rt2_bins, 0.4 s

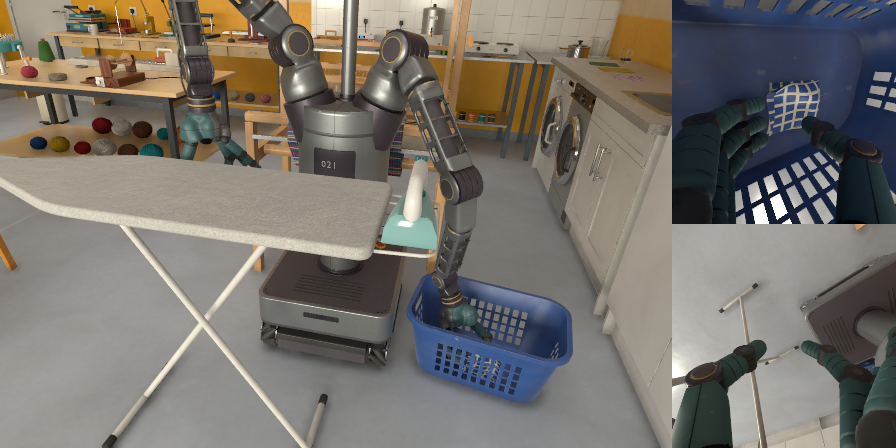R 376 -369 765, 0 0 -100, -85 53 0, 60, tips 0 -46 232, 37 164 207, 0 43 235, -37 164 207. L 171 585 61, 11 43 -90, 23 87 44, 60, tips 0 46 232, 37 -43 235, 0 -43 235, -37 -42 235. Camera 1642 345 1340, -87 -19 -46, -23 97 3

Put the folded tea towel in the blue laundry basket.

0 128 128 128 128 128 128 179 128 128 128 128 128 128 128 128 128 128 128 128 127 124 129 128 128 128 178 128 128 128 128 128 128 128 128 128 128 128 128
